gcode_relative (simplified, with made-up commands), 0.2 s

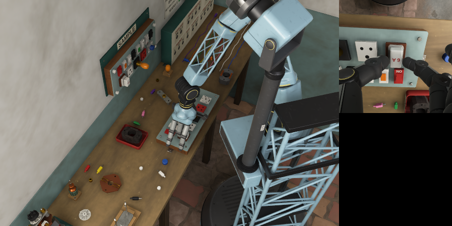R 250 373 890, -1 1 -100, -74 67 1, 23, tips 0 -24 175, 30 96 175, 0 23 176, -30 104 173. Camera -799 734 2347, 61 -17 -77, -26 -97 1

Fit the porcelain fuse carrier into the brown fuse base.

G91 G1 X-0.2 Y0.7 Z8.1 A-0.3 B-0.1 C0.0 S23.6
M100 (index) 0.0 5.4 -2.7
M100 (ring) 0.0 3.4 -2.0
